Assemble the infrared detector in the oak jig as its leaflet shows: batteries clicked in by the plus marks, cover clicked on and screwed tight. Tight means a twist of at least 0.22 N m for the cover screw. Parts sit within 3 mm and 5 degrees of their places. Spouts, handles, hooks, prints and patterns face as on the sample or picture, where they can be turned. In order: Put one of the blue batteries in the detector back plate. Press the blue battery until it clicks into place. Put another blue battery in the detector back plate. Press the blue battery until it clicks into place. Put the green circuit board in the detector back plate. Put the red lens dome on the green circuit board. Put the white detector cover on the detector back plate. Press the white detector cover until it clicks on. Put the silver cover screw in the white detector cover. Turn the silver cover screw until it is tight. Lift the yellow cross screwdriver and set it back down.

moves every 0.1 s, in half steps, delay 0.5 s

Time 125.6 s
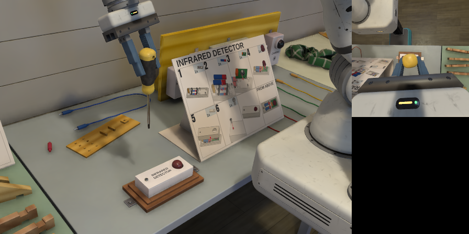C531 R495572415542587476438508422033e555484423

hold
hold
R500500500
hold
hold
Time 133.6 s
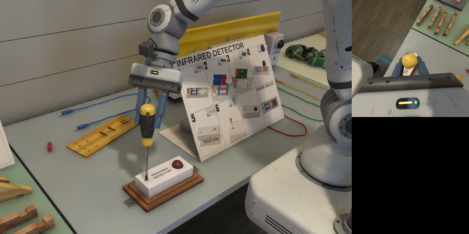C531 R495605413487586450404501527033e574498427

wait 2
R500496500
R500484500e500484500
R500468500e499466502
R500454500e500456500
R500446500e506454499
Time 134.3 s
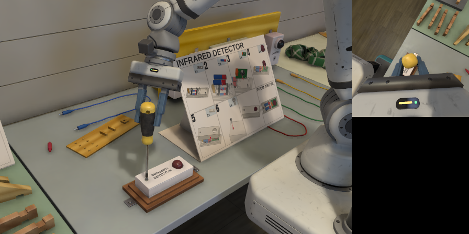C531 R495604413487586450404501526033e575498427

R500446500e506456499
R500456500e500458500
R500460500e500458500
R500460500e500458500
R503460500e500458500
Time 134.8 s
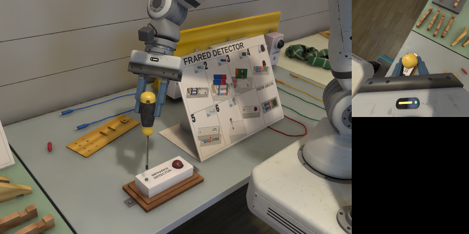C531 R495595413487586450404501526033e576490427

R502468501e493460502
R500484500e492474501
hold
hold
hold
